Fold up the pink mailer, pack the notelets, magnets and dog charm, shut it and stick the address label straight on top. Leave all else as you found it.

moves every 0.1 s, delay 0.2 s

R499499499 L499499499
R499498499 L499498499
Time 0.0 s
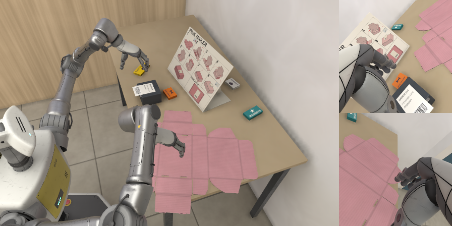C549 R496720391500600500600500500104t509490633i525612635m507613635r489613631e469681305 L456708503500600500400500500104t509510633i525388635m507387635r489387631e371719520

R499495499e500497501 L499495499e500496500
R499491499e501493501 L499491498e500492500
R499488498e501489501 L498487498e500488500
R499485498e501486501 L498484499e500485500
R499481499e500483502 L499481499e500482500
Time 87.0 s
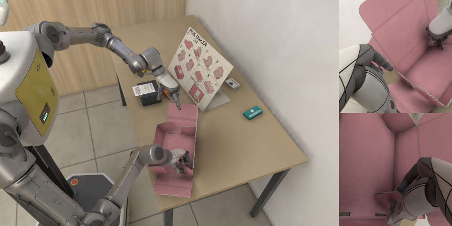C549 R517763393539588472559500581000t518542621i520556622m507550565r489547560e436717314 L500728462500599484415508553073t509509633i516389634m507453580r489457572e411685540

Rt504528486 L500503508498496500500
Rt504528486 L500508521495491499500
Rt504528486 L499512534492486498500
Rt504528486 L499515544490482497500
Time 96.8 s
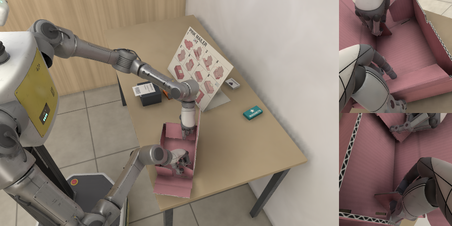C549 R517763393539588472559499581000t518542621i520556622m507550565r489547560e436716314 L518760444493599515491485598026t514475633i517413635m507453577r489455568e446697502

Rt504528485 Lt499499500
Rt504528485 Lt499498500i500508500
Rt504528485 Lt499498500
Rt504528485 L501502506t499498500
Rt504528485 Lt499499499
Rt504528485 Lt499499499
Rt504528485 L501503505t499499499
Rt504528485 L501503502t499499500
Rt504528485 L501503500t499499500
Rt504528485 L500503498t499498500
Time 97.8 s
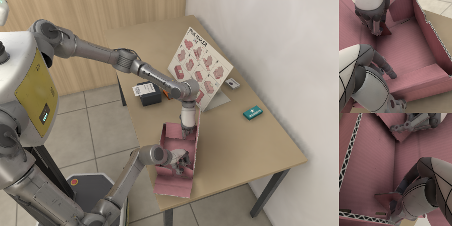C549 R517763393539588472559499581000t518542621i520556622m507550565r489547560e436716314 L518760444493599515491484598025t515474633i516413636m507453577r489455568e446696502

Rt504528485 L500503497500499500500t499497499
Rt504529485 L500502499t500496499i500505499
Rt504529485 L500502501t500494499
Rt504528485 L500502502t500492499i500505500
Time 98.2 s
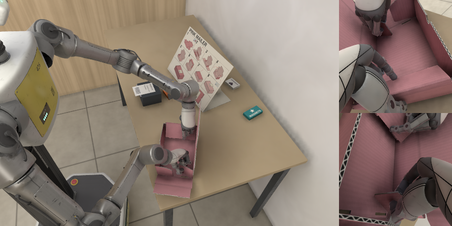C549 R517763393539588472559500581000t518542621i520556622m507550565r489547560e436716314 L518760443493599515490485598026t514477634i516416636m507453577r489456568e446697502

Rt504528485 Lt501490499i501509500m500500499r500500499
Rt504528485 L500502502t501489498i501510499
Rt504528485 L501502502t501488498i501512498m500500499
Rt504528485 Lt501487498i501514498m500500499
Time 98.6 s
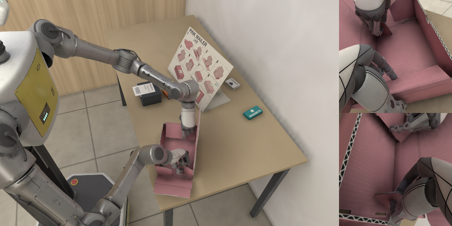C549 R517763393539588472559500581000t518542621i520556622m507550565r489547560e436716314 L518760444493599514490485598025t514475634i517416636m507453576r489456567e446697502

Rt504528485 Lt501486497i501515498r500500499
Rt504528485 Lt501485497i501516498m500500499
Rt504528485 Lt501484496i501517497
Rt504528485 L500500502499499501500t500491498i500510499
Rt504528485 L498497504495499503500t500499500i500501500
Rt504528485 L497494506491500504500t500501500i500499500m500500501r500500501
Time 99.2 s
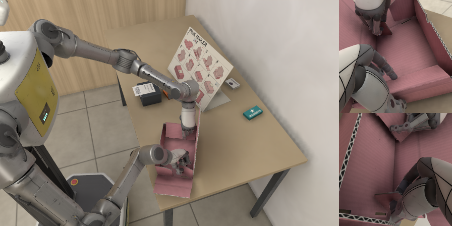C549 R517763393539588472559499581000t518542621i520556622m507550565r489547560e436716314 L518760444493599514490485598024t515474634i517416635m507453575r489456566e446697502

Rt504529485 L497493507490500505500
Rt504528485 L497493507490499505500t499502500i500499500
Rt504528485 L497493506490499504500t499503500
Rt504528485 L497493506490500504500t499505500i500496500
